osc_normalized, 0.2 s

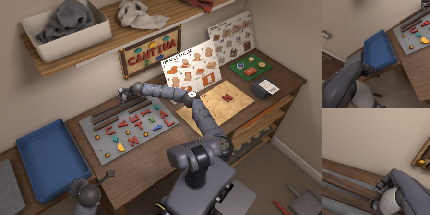R 775 -210 72, 14 40 -91, 95 -32 1, 7, tips 15 31 124, 15 62 125, 7 44 66, -10 41 58, -21 41 53. L 360 301 252, 0 0 -100, -100 0 0, 96, tips 15 12 123, 21 -106 124, 4 -106 125, -13 -107 122, -28 -104 102. Base. Camera -139 368 1246, 45 -46 -76, -74 -67 -3

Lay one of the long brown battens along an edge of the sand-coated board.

[-0.274, -0.071, 0.017, -0.006, -0.007, -0.102, 1.00, 0.000, 0.000, 0.000, 0.000, 0.000, 0.000, 0.000, 0.000, -0.008, 0.000, 0.000, 0.000, -0.001, 0.003, -0.007, 0.000, 0.000, 0.000, 0.000, 0.000, 0.000, -1.00, 0.000, 0.000, 0.000, 0.000, 0.000, 0.000, 0.000, 0.000, 0.000, 0.000, 0.000, 0.000, 0.000, 0.000, 0.000, 0.000, 0.000, 0.000]
